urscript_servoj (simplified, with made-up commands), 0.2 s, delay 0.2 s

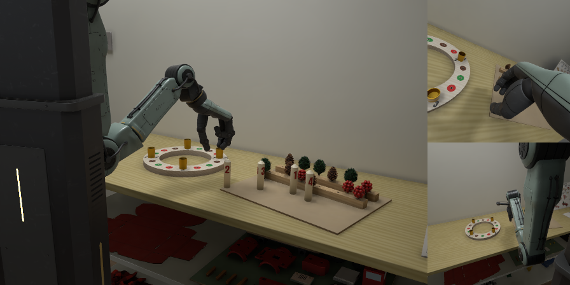R joints 26 -5 131 -11 -89 15, 458 -210 139, 3 -2 -100, 71 -70 3, 32, tips 19 30 149, 31 81 150, 9 82 150, -13 48 80. Torso joints 647. Base. Camera -813 -559 506, 93 26 -26, 27 -96 1
servoj([0.4596, -0.0804, 2.2865, -0.1932, -1.5552, 0.2609])
rq_move(184)
set_thumb([0.019, 0.030, 0.149])
set_index([0.031, 0.081, 0.150])
set_middle([0.009, 0.082, 0.150])
set_ring([-0.013, 0.048, 0.080])
set_torso([0.647])
set_base([0.000, 0.000, 0.0000])

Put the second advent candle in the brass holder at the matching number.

servoj([0.6359, -0.0975, 2.2579, -0.0776, -1.4824, 0.1064])
rq_move(183)
set_index([0.031, 0.081, 0.149])
set_ring([-0.013, 0.048, 0.079])
set_base([0.000, 0.000, -0.0002])
